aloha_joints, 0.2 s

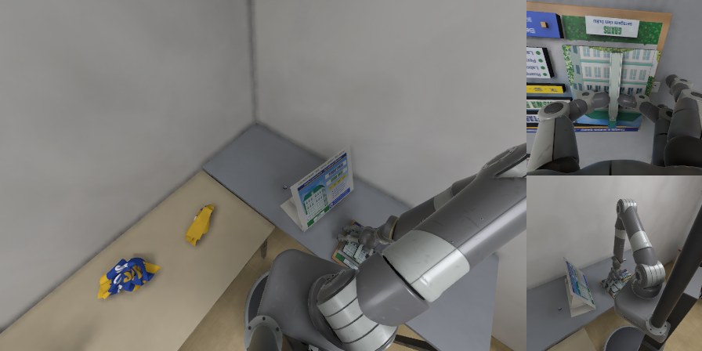R joints 36 53 4 128 -9 0 -96, 374 -187 47, 2 5 -100, 34 94 5, 11, tips 0 -19 158, 30 94 176, 0 16 160, -30 94 176. Torso joints 981. Base. Camera 7 180 988, 53 19 -83, 33 -94 0
[0.637, 0.928, 0.061, 2.225, -0.158, 0.003, -1.671, 0.07, 0.000, -0.019, 0.158, 0.030, 0.094, 0.176, 0.000, 0.016, 0.160, -0.030, 0.094, 0.176, 0.981, 0.000, 0.000, 0.000]

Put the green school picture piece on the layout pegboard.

[0.507, 0.935, -0.016, 2.233, -0.108, -0.035, -1.618, 0.00, 0.000, -0.015, 0.155, 0.030, 0.094, 0.176, 0.000, 0.009, 0.156, -0.030, 0.095, 0.176, 0.981, 0.000, 0.000, 0.000]
